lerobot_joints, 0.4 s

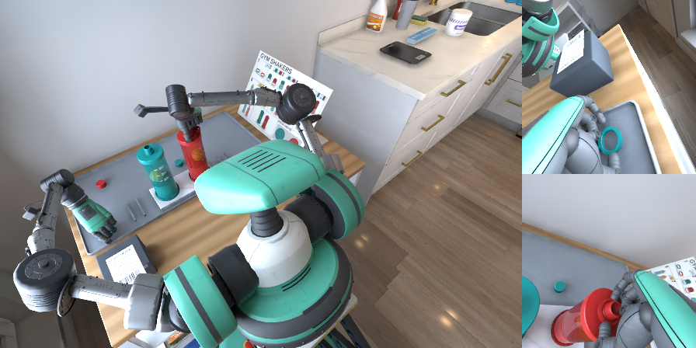R joints 144 18 -90 88 84 -105 91, 567 -20 215, -1 -1 -100, 89 -45 0, 20, tips 17 22 107, 17 71 107, 7 44 65, -10 42 58, -22 41 53. L joints 134 50 -122 70 126 -111 -148, 540 358 6, 7 0 -100, 96 26 7, 29, tips 16 -16 107, 16 -77 107, 6 -44 74, -10 -40 66, -21 -39 60. Torso joints 85. Base. Camera -116 193 786, 53 -39 -75, -61 -79 -2
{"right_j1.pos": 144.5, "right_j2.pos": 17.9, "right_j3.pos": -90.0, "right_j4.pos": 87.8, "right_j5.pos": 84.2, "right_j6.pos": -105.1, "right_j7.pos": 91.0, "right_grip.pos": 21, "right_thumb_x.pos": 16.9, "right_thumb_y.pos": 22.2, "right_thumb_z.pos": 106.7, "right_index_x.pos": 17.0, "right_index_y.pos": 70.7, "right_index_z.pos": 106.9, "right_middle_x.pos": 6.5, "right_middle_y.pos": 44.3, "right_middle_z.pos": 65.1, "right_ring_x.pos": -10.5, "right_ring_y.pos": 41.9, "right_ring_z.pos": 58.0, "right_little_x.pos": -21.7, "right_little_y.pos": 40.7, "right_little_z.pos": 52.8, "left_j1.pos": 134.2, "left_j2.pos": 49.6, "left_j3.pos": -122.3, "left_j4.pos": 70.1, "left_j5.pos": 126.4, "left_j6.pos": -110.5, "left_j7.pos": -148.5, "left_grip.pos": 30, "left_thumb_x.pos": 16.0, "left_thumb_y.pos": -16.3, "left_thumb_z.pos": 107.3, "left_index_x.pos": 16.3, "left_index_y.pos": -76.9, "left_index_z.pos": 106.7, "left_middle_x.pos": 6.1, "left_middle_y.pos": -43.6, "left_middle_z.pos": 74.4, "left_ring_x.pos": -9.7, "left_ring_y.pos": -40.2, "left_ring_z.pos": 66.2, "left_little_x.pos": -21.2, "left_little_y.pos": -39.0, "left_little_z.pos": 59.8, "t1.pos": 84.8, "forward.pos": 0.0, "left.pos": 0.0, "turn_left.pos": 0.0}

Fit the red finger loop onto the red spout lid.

{"right_j1.pos": 144.6, "right_j2.pos": 17.7, "right_j3.pos": -90.0, "right_j4.pos": 87.5, "right_j5.pos": 84.2, "right_j6.pos": -105.1, "right_j7.pos": 90.9, "right_grip.pos": 5, "right_thumb_x.pos": 17.4, "right_thumb_y.pos": 25.6, "right_thumb_z.pos": 106.1, "right_index_x.pos": 17.7, "right_index_y.pos": 66.6, "right_index_z.pos": 105.6, "right_middle_x.pos": 6.5, "right_middle_y.pos": 44.5, "right_middle_z.pos": 65.2, "right_ring_x.pos": -10.7, "right_ring_y.pos": 42.1, "right_ring_z.pos": 57.8, "right_little_x.pos": -21.1, "right_little_y.pos": 40.9, "right_little_z.pos": 53.4, "left_j1.pos": 134.1, "left_j2.pos": 50.0, "left_j3.pos": -122.4, "left_j4.pos": 70.8, "left_j5.pos": 125.8, "left_j6.pos": -109.4, "left_j7.pos": -148.3, "left_grip.pos": 28, "left_thumb_x.pos": 17.0, "left_thumb_y.pos": -20.3, "left_thumb_z.pos": 106.3, "left_index_x.pos": 16.1, "left_index_y.pos": -76.1, "left_index_z.pos": 107.5, "left_middle_x.pos": 6.1, "left_middle_y.pos": -43.7, "left_middle_z.pos": 74.5, "left_ring_x.pos": -9.8, "left_ring_y.pos": -40.2, "left_ring_z.pos": 66.3, "left_little_x.pos": -21.0, "left_little_y.pos": -39.0, "left_little_z.pos": 59.8, "t1.pos": 84.3, "forward.pos": 0.0, "left.pos": 0.0, "turn_left.pos": 0.0}
